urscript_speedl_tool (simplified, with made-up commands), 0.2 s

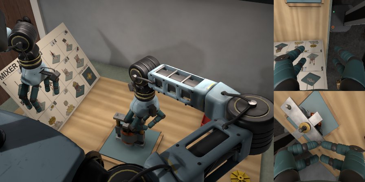R 16 636 588, 0 100 0, 86 0 51, 7, tips 19 -11 108, 19 12 108, -19 9 107, -19 -9 107. L -314 565 654, 1 100 0, -39 1 -92, 74, tips 18 45 131, 19 -45 131, -19 -45 131, -19 45 131. Base. Camera 780, -1 64 77, 100 1 0

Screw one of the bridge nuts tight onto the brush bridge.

right: speedl(in_tool([0.007, 0.035, 0.000, 0.00, 0.00, -2.10]), a=5)
right: rq_move(232)
right: set_thumb([0.000, -0.006, -0.001])
right: set_index([0.000, 0.000, 0.000])
right: set_middle([0.000, 0.000, 0.000])
right: set_ring([0.000, 0.000, 0.000])
left: speedl(in_tool([0.000, 0.000, 0.000, 0.00, 0.00, 0.00]), a=5)
left: rq_move(85)
left: set_thumb([0.000, 0.000, 0.000])
left: set_index([0.000, 0.000, 0.000])
left: set_middle([0.000, 0.000, 0.000])
left: set_ring([0.000, 0.000, 0.000])
set_base([0.000, 0.000, 0.00])
